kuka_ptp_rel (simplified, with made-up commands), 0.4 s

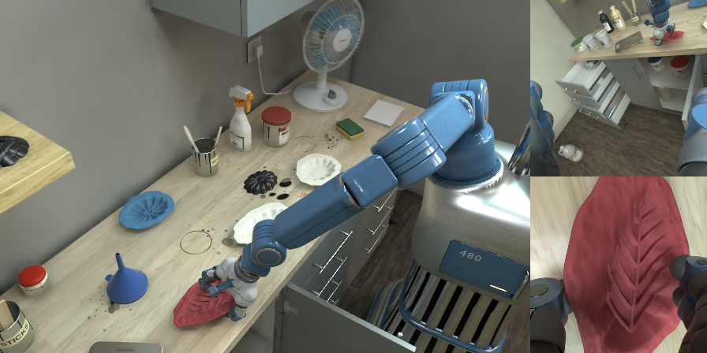R joints -2 72 -58 82 58 18 49, 534 -504 34, 22 -40 -89, -44 -85 28, 58, tips 0 -26 116, 15 50 118, -15 60 118. L joints 3 11 -18 146 92 60 -100, 376 95 331, 51 -83 -23, -82 -39 -42, 115, tips 0 72 116, 15 -71 117, -15 -71 117. Torso joints 203. Camera 1006 -164 912, -67 -34 -66, -46 89 1

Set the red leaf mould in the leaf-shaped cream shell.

R: PTP_REL {A1 -6.94, A2 13.64, A3 -14.79, A4 -4.04, A5 -5.50, A6 7.79, A7 16.44}
R: GRIP(50.5)
R: SET_index({index_x 0.0, index_y -13.4, index_z 0.0})
